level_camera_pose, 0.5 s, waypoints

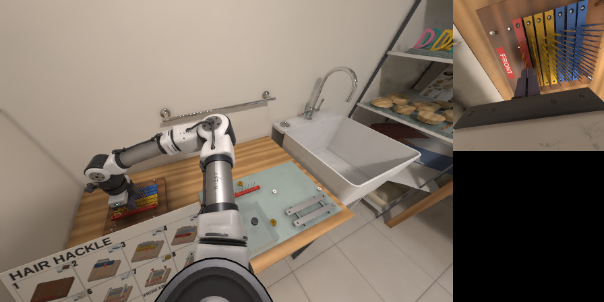R -374 561 306, 0 100 0, -34 0 94, 2. Base. Camera 1418, 0 66 75, 100 0 0
R407640326500600500466500594002 B500500500

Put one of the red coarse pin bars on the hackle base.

R407642326500600500466500594000
